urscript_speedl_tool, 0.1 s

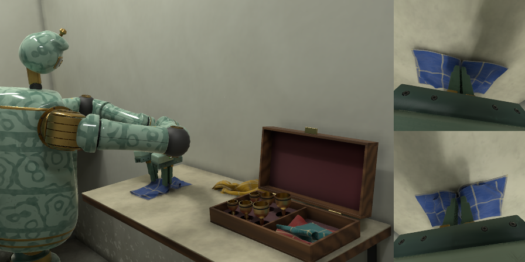R -156 550 1704, -10 99 13, -75 1 -67, 9. L -208 551 1763, 10 99 -14, 76 1 65, 2. Base. Camera 586, -2 21 98, 100 8 0

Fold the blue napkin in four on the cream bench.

speedl(in_tool([-0.008, -0.010, -0.071, 0.00, 0.00, 0.00]), a=5) # right
rq_move(244) # right
speedl(in_tool([-0.011, -0.002, -0.069, 0.00, 0.00, 0.00]), a=5) # left
rq_move(255) # left
set_base([0.000, 0.000, 0.00])
